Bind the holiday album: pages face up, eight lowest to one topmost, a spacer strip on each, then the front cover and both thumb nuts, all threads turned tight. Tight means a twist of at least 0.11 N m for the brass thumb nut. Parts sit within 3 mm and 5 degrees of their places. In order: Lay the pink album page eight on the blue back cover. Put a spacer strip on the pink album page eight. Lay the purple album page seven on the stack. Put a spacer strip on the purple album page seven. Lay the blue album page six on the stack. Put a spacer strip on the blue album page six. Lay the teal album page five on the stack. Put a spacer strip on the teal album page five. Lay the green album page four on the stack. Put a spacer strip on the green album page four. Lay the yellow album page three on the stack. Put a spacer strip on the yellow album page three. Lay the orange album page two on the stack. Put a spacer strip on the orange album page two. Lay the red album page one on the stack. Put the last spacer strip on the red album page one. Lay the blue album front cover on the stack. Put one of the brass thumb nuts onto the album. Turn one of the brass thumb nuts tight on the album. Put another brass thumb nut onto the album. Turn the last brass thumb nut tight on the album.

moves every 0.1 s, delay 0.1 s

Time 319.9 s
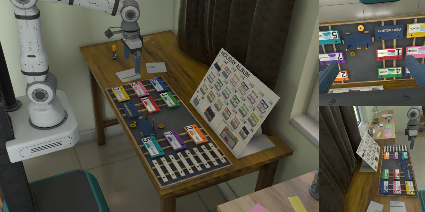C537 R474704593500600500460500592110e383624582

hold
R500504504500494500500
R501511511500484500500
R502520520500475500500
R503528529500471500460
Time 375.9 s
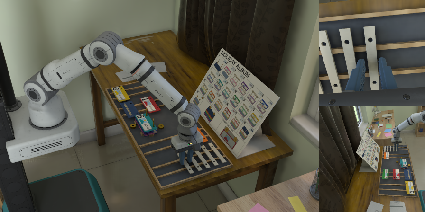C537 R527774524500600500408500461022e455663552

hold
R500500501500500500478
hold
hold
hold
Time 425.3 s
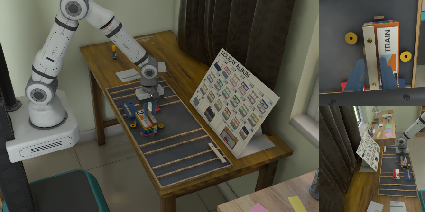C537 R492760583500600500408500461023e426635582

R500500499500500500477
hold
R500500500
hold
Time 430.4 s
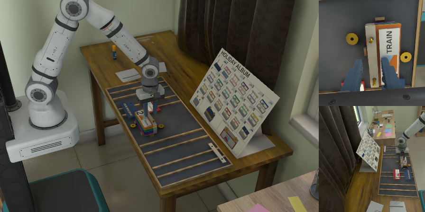C537 R492760583500600500408500460030e426635582

R500493500
R500487503500500500537
R499486518
R498493537
R497502552
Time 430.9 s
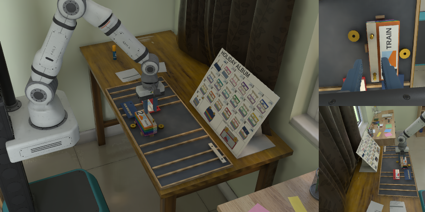C537 R492756587500600500408500460037e423633585

R497511557
R497518557
R498523554
R498523542
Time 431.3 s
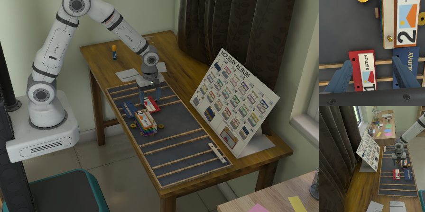C537 R491759607500600499408500460067e426635592

R498521528501501500500
R499513513
hold
hold
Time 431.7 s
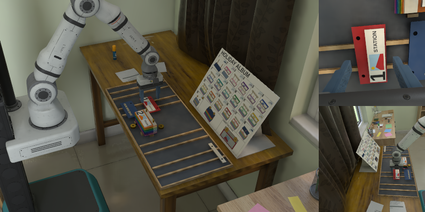C537 R491767620500600500408500461067e432639599

hold
hold
R500510500
R500519500
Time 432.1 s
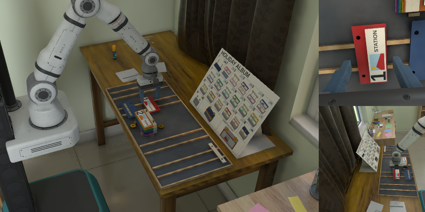C537 R491768620500600500408500461067e432640599

R500520501
R500512501
R500505500
hold
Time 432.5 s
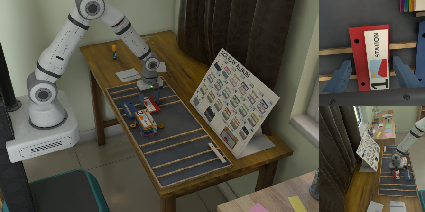C537 R491774620500600500408500461067e436643600

hold
R500499500500500500475
hold
hold
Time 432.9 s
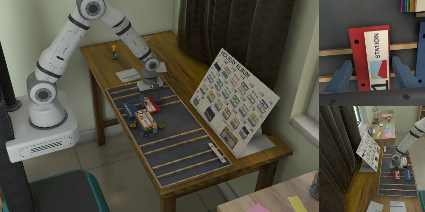C537 R491774620500600500408500461058e436643600

hold
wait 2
R499493500
R499484499
R499471493
